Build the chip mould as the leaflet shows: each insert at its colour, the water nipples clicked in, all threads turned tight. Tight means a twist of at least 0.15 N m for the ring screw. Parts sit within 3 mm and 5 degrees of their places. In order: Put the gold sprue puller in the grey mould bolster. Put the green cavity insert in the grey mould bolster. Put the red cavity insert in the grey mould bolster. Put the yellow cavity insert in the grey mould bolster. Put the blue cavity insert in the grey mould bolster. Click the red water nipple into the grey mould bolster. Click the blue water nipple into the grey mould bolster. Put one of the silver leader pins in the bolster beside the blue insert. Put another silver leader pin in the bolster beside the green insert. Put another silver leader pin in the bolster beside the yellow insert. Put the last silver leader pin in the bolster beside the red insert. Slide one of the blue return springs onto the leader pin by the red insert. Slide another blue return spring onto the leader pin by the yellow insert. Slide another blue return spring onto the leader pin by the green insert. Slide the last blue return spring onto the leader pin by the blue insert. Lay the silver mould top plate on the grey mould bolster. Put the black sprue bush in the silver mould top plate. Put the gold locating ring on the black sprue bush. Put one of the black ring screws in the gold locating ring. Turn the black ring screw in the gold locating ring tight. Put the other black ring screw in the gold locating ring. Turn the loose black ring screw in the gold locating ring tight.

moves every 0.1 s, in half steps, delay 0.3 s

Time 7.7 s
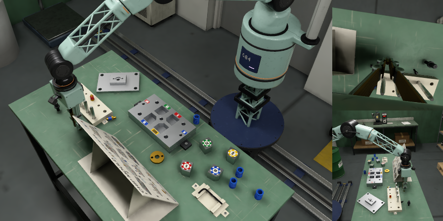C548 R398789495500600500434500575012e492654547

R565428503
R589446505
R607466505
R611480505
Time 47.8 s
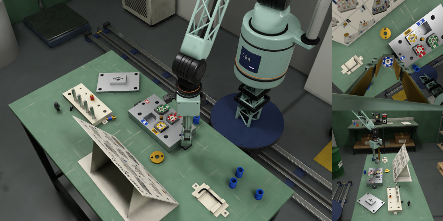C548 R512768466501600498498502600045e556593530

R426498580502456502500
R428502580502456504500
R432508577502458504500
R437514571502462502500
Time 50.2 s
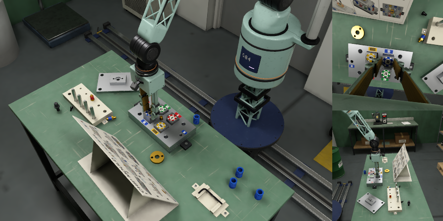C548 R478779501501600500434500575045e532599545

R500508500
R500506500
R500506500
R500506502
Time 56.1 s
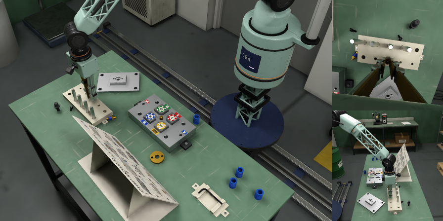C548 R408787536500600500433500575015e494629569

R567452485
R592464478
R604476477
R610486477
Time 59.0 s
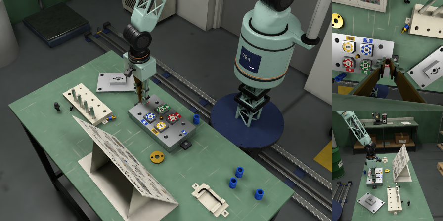C548 R470781523500600500433500575015e525598557

R500516500
R500520500
R500524500
R500526500
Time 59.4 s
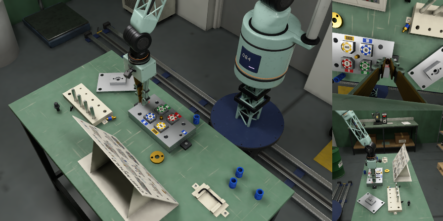C548 R470782523500600500433500575015e524599557

hold
hold
R500508500
R500498500
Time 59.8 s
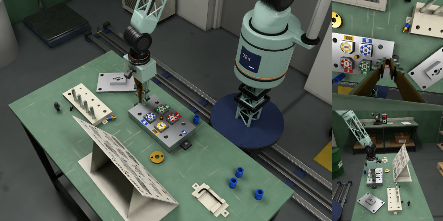C548 R470783523500600500433500575015e524599557

R500494500
hold
hold
R500500500
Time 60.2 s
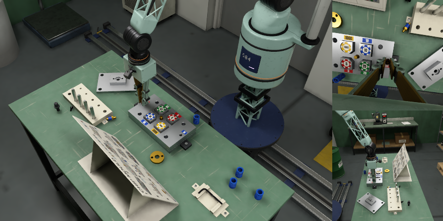C548 R470783523500600500433500575015e524599557

hold
hold
hold
R500500500500500500511
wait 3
R500488500
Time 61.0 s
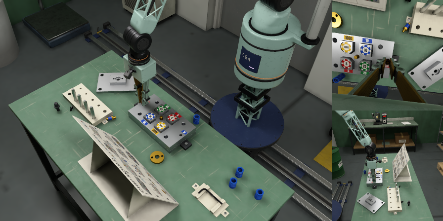C548 R469783523500600500433500575023e524599557

R500458500
R487438495500506500500
R458440482500522500500
R424462470502540500500
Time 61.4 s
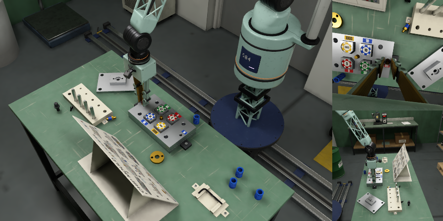C548 R469779523500600500433500575026e526597558

R404486462502550500500
R401512460500552500500
R408542463498546500500
R427560471498536502500
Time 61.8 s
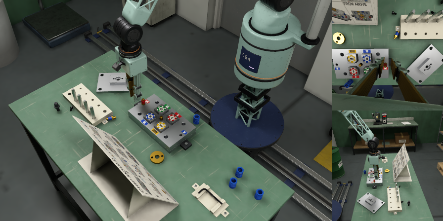C548 R457770517500600501453499589026e524598558

R456562482498522504500
R479552492499512506500
R494534497
R498520498
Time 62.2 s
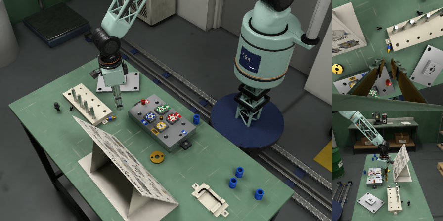C548 R441781511502600501479499598026e513613554

R500512500
hold
R500504500
hold
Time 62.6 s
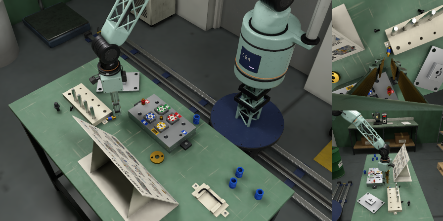C548 R441785511500600501480499598026e511616552

hold
R500516500500500498500
R500532500498502498500
R498544500
R500538502
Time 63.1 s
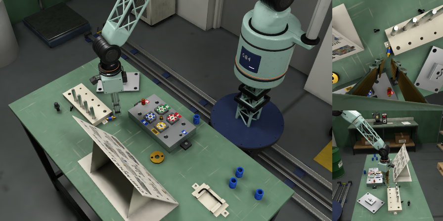C548 R441786511499600501480499598026e511617552

R500528500
R500520500
R500508500
R500504500
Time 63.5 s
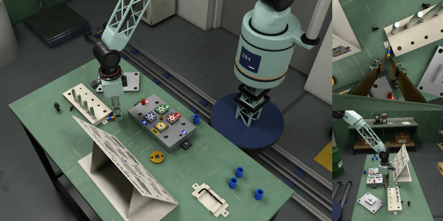C548 R441794511501600500481500598026e508622551

R500502500
R500502500500500500474
hold
hold
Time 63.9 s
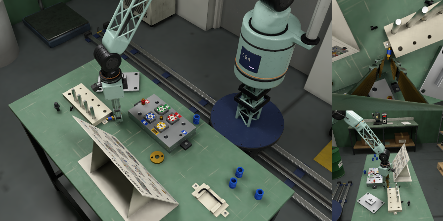C548 R441796511500600500481500598026e507622551

hold
hold
hold
hold
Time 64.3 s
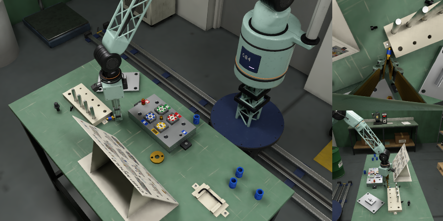C548 R441796511500600500481500598008e507623551

hold
R500492500
R500478500
R500450500
R500422500
R502400500
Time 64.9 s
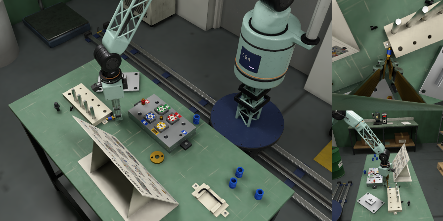C548 R440795511500600500481500598008e508621551

R500390502502502498500
R500386502502504498500
R500386502502506498500
R502384502502506498500
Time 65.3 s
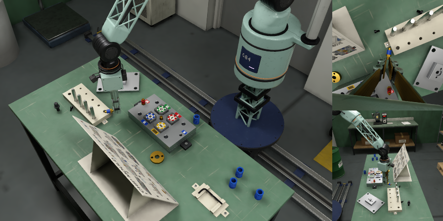C548 R441778511499600499481501598008e515609555

R502384504502508498500
R503384506502510498500
R503386508500514498500
R505388510500520498500
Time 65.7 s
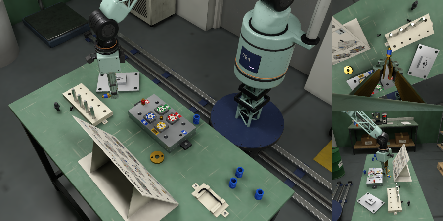C548 R441754512499600499485500599008e524597561

R507386513502526498500
R512392521502538498500
R515406529502552496500
R520450536500566496500
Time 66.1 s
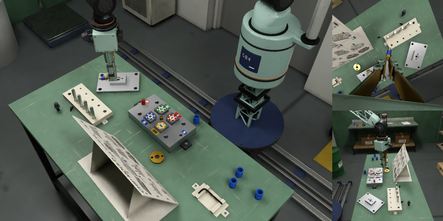C548 R442730514499600499498501600007e533586567

R520502538500572498500
R518560534502564498500
R515594529502550498500
R510614519502536500500
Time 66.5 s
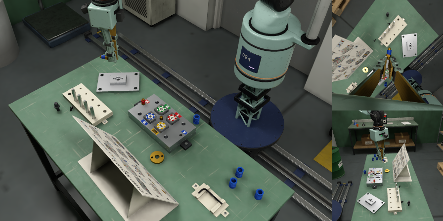C548 R446715520499600499537501593007e540579573

R508612515500526502500
R505612510500518502500
R505614508500512502500
R503614506500510502500
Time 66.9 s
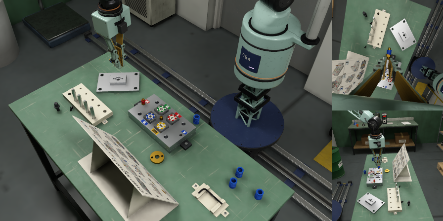C548 R449734525501600500566499575007e533584571

R505612506500508502500
R502612504498506502500
R502614502498504502500
R500610502
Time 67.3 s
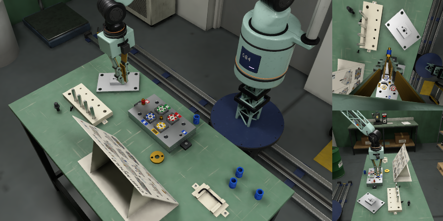C548 R449758527501600501573499568007e524595566

R500606502
R500586502
R500564500498502502500
R502538500
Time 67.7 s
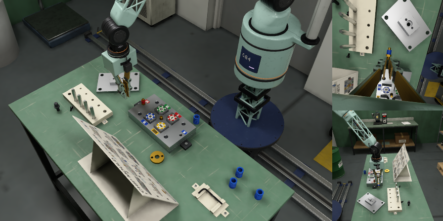C548 R450782527501600501575499566007e514608561

R500524500500500502500
R500512500
R500506500
hold
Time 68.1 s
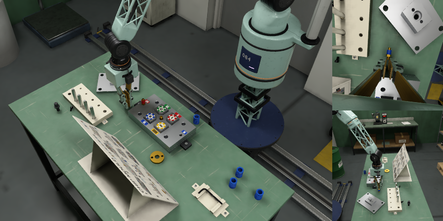C548 R450795527501600500576500565007e509614559

hold
hold
R500500500500500500513
hold
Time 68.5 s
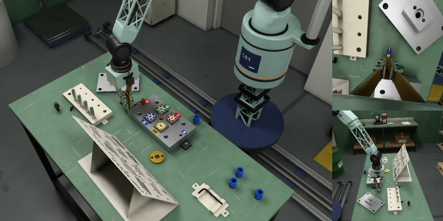C548 R450796527500600500575500566007e509614559

hold
hold
R500488500
R500466500
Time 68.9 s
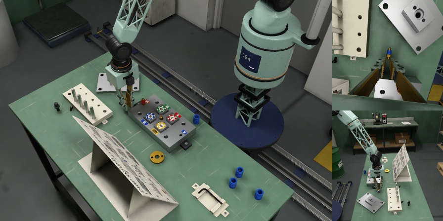C548 R450796527500600500575500566020e509614559

R496452504493502495515
R491456511480502484500
R486466520471500473500
R482474522460498464500
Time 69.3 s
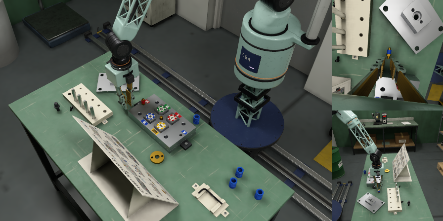C548 R450790528501600499576500565029e511610561

R480480522452500459500
R476490525445500455500
R476492525443500456500
R477496527443502456500
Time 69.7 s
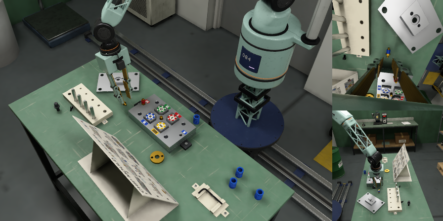C548 R447784532522595476576499565035e501614577

R478498524447502457500
R478502524450502459500
R482506520454502463500
R486512520459502468500
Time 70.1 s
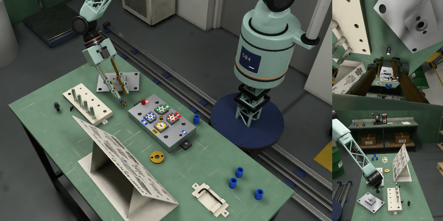C548 R442782537547571447576499566035e483637596

R489516513467502475500
R493518509476502484500
R498516504485502490500
R502510502
